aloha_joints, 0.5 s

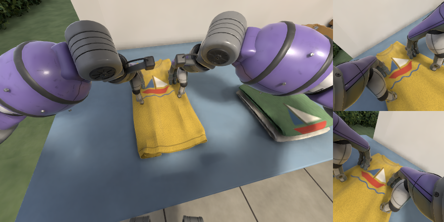R joints 111 39 -71 116 56 -75 58, 542 -33 29, -4 13 -99, 95 33 0, 55, tips 15 12 124, 21 82 125, 4 82 126, -12 82 122. L joints 100 40 -59 127 44 -99 79, 515 85 29, 1 -14 -99, -99 -12 1, 54, tips 15 -12 124, 21 -82 125, 4 -81 125, -12 -82 122. Torso joints 251. Base. Head 0 52. Camera 206 0 325, 62 0 -79, 0 -100 0
[1.740, 0.699, -1.026, 2.219, 0.767, -1.729, 1.375, 0.57, 0.015, -0.012, 0.124, 0.021, -0.082, 0.125, 0.004, -0.081, 0.125, -0.012, -0.082, 0.122, 1.944, 0.685, -1.243, 2.017, 0.984, -1.315, 1.004, 0.57, 0.015, 0.012, 0.124, 0.021, 0.082, 0.125, 0.004, 0.082, 0.126, -0.012, 0.082, 0.122, 0.251, 0.000, 0.000, 0.000, -0.001, 0.907]

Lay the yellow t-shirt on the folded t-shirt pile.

[1.733, 0.700, -1.029, 2.219, 0.758, -1.722, 1.376, 0.57, 0.015, -0.012, 0.124, 0.021, -0.082, 0.125, 0.004, -0.082, 0.125, -0.012, -0.083, 0.122, 1.939, 0.682, -1.244, 2.013, 0.982, -1.319, 1.012, 0.57, 0.015, 0.012, 0.124, 0.021, 0.082, 0.125, 0.004, 0.082, 0.126, -0.012, 0.082, 0.121, 0.251, 0.000, 0.000, 0.000, -0.001, 0.907]
